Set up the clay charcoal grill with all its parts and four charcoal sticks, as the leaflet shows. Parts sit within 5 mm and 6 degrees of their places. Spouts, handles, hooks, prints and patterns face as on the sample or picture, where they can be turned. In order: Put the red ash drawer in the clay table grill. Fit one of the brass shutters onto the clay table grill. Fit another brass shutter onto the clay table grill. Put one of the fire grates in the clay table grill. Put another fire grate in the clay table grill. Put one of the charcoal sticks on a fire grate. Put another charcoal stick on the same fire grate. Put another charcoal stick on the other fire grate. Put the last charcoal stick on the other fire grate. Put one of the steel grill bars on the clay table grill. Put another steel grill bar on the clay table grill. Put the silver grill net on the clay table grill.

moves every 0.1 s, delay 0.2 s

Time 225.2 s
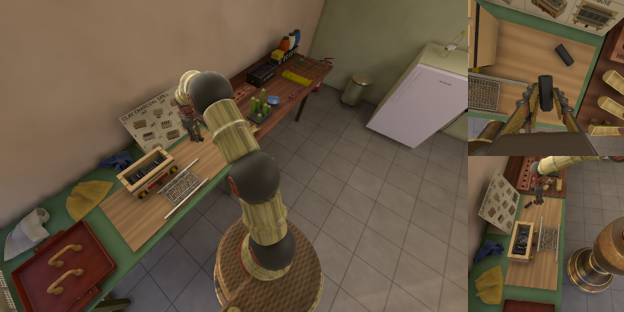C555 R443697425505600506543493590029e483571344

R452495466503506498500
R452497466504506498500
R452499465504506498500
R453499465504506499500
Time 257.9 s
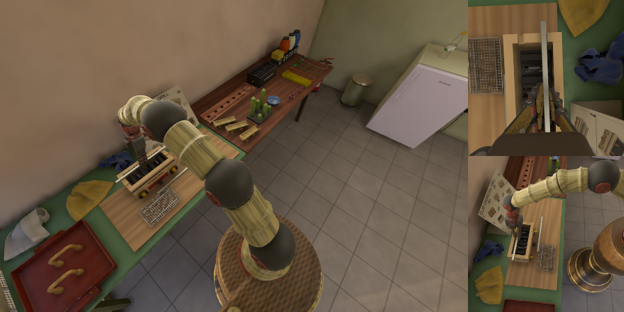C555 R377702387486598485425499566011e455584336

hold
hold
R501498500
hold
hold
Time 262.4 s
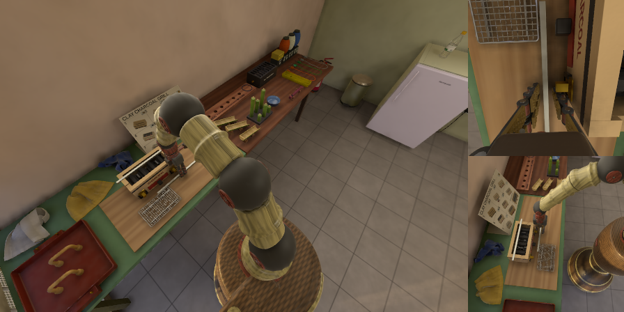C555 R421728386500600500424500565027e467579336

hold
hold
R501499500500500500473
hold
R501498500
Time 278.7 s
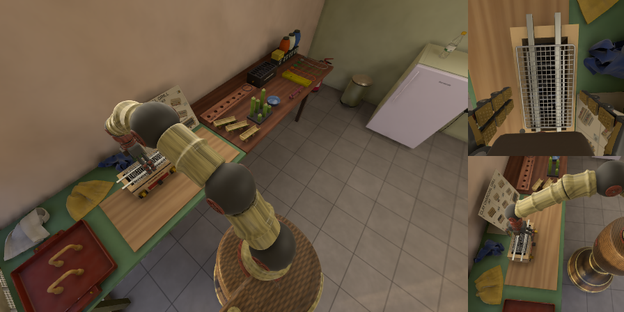C555 R382700382500600500425500566132e454578327

R528459480
R530461479
R528467480
R523475484
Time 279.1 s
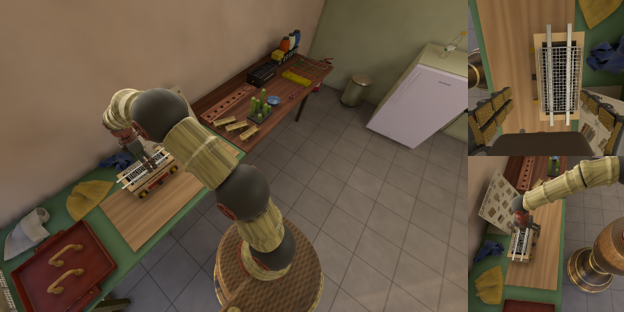C555 R390685375499600501425499566132e462565321

R515483489
R509490494
hold
hold
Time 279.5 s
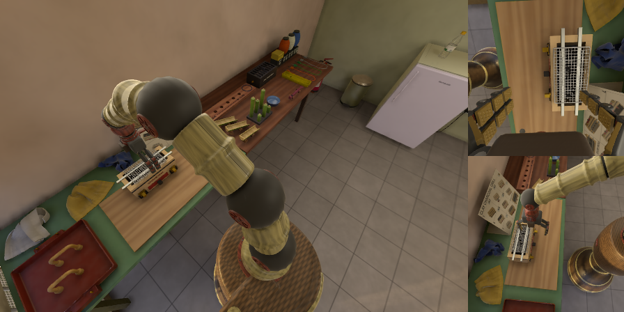C555 R397676369499600501425499566132e470555314

R502498500
hold
hold
hold
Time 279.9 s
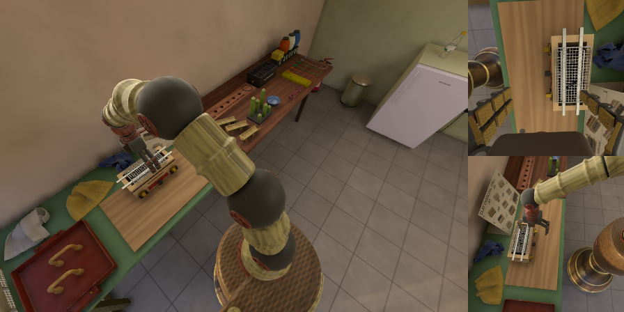C555 R398676369500600500425500566132e471555314

hold
hold
hold
hold
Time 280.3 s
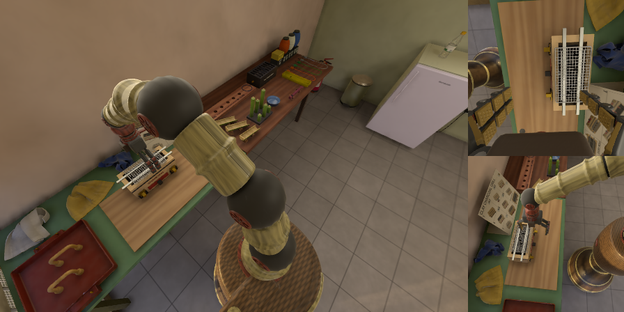C555 R398676369500600500425500566132e471555314

hold
hold
hold
hold
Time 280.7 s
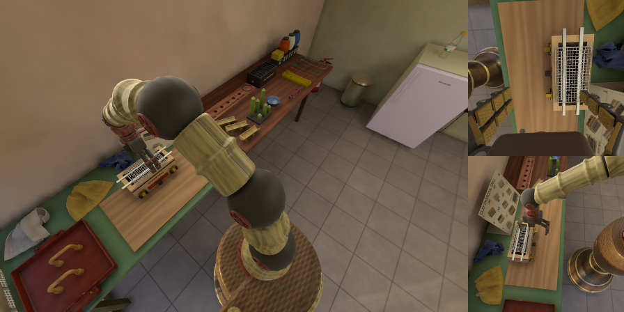C555 R398676369500600500425500566132e471555314

done
